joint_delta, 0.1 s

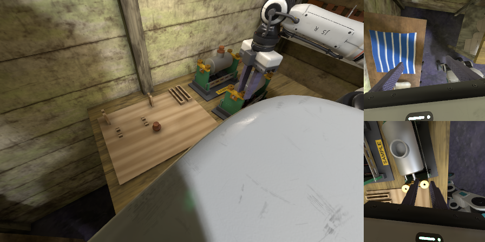R joints 101 109 -91 113 -90 100 122, 265 -538 164, 0 0 -100, -88 47 0, 33. L joints -34 128 38 86 121 -90 19, 466 398 295, 0 0 -100, 0 -100 0, 128. Torso joints 384. Base. Head -46 50. Camera 124 -55 528, 45 -46 -77, -72 -70 0

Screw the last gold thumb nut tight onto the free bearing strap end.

R546502455502485506231500 L496497498506497508502500 T506 B500500500
